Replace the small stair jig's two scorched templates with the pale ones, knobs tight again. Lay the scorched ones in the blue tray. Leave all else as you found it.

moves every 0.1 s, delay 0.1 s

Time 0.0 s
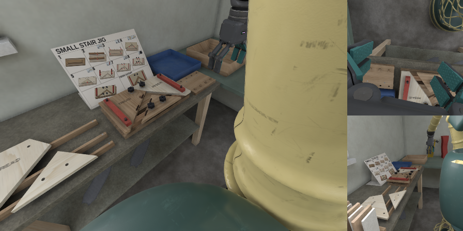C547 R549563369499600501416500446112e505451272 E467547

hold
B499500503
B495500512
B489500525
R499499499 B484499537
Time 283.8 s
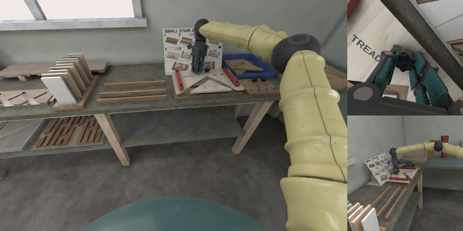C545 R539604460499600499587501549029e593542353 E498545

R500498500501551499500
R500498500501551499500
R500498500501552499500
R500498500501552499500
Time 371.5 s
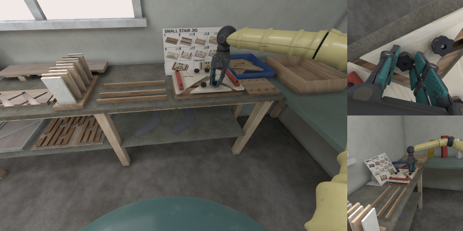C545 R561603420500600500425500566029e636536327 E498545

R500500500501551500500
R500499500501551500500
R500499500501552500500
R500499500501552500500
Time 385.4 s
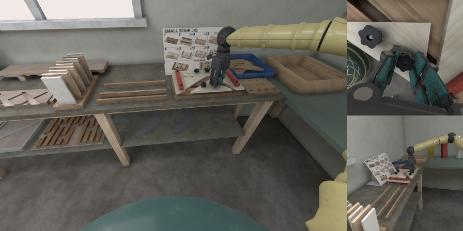C545 R561604420500600500592500539029e633526325 E498545

R501498500501553500500
R501498500501552500500
R501498500500552500500
R501498500500552500500
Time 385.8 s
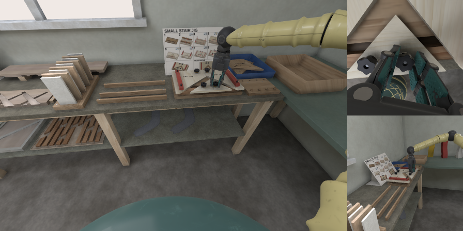C545 R561604419500600500593500463029e630520324 E498545

R501498500501551500500
R501498500501546500500
R501498500500540500500
R501498500500531499500
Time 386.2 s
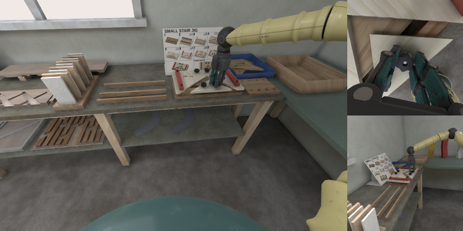C545 R561605419499600500546500411029e626514323 E498545

R501498500501522499500
R501498500501512499500
hold
R501498500500502499500
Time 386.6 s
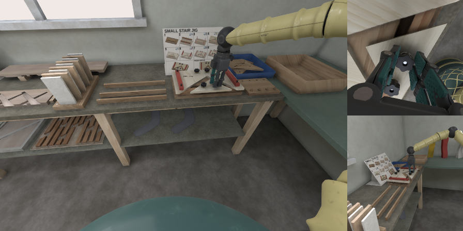C545 R561605419499600500522500402029e623511323 E498545

hold
R500499500500500500500
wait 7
R500499500500500500514
hold
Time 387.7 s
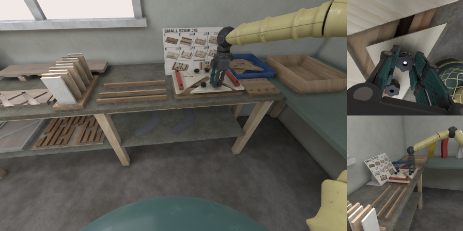C545 R561605419499600500521500402029e623511323 E498545

hold
R499500499
hold
R500494500
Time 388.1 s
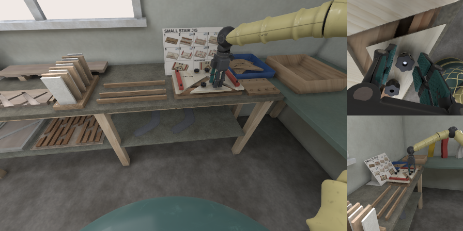C545 R561605419499600500521500402044e623511323 E498545

R500484500501501499500
R500473500
R500466499
R500463498
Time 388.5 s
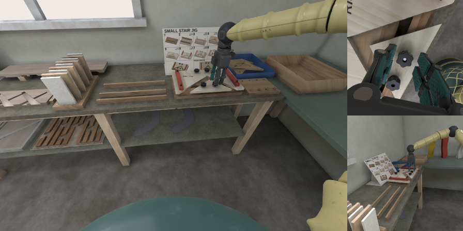C545 R561598419500600501520500402044e623508321 E498545

R500463497
R500460495
R501456493
R502452490
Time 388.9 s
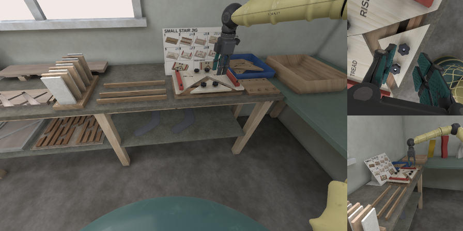C545 R561582418500600501520501402044e623503317 E498545

R502451488
R501452487
R502455487499500500500
R502461489
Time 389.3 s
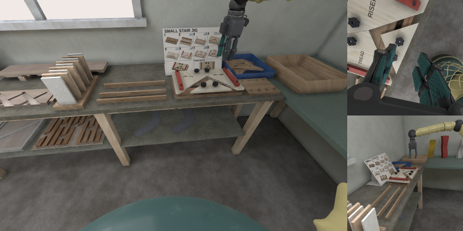C545 R562561413500600501520501402044e623495309 E498545

R501468491
R500476494
R500483496
R500491498
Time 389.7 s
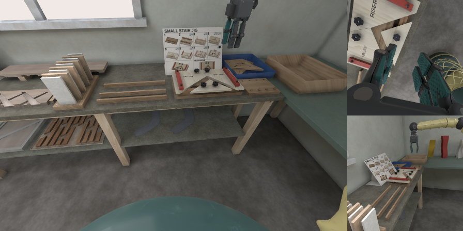C545 R563547409500600500520500402044e623491305 E498545

R500497499
hold
hold
hold
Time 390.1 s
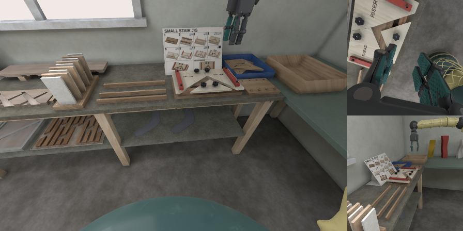C545 R563545409500600500520500402044e623490304 E498545

hold
hold
hold
hold
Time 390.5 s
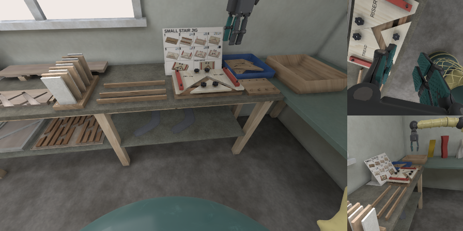C545 R563545409500600500520500402044e622490304 E498545

hold
hold
hold
hold
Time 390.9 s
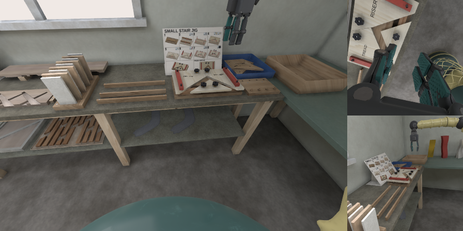C545 R563545409500600500520500402044e622490304 E498545

done
